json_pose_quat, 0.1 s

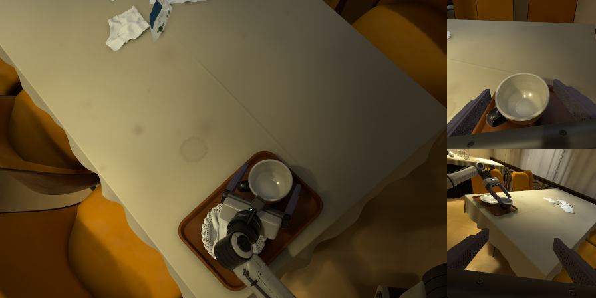R 425 -25 237, 6 93 -35, 100 -3 9, 128. L 332 538 79, 79 -26 -56, -31 -95 0, 124. Camera -75 566 1235, 38 7 -92, 10 -99 -4
{"right": {"position": [0.425, -0.025, 0.237], "rotation": [0.369, -0.572, -0.590, -0.433], "gripper": 0.128}, "left": {"position": [0.332, 0.538, 0.079], "rotation": [0.074, 0.872, -0.139, 0.464], "gripper": 0.124}}

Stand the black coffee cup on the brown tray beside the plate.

{"left": {"position": [0.327, 0.537, 0.104]}}
